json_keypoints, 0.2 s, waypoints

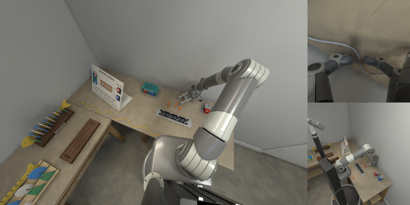R 654 -111 815, 16 14 -98, -48 87 5, 25, tips 0 -25 158, 30 122 159, 0 23 160, -30 122 159. Base. Camera 8 167 1694, 52 8 -85, 15 -99 0
{"arm": {"points": [635.7, -127.9, 931.9, 665.2, -130.4, 813.5, 643.7, -91.5, 815.7], "thumb": [0.0, -25.0, 157.9], "index": [30.3, 122.1, 159.4], "middle": [0.0, 22.9, 160.1], "ring": [-30.3, 122.4, 159.1]}, "base": [0.0, 0.0, 0.000]}

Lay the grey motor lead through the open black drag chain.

{"arm": {"points": [637.2, -126.5, 920.7, 667.1, -129.1, 802.4, 645.7, -90.3, 804.5], "thumb": [0.0, -24.9, 158.0], "index": [30.3, 125.8, 155.8], "middle": [0.0, 22.6, 160.0], "ring": [-30.3, 125.9, 155.7]}}
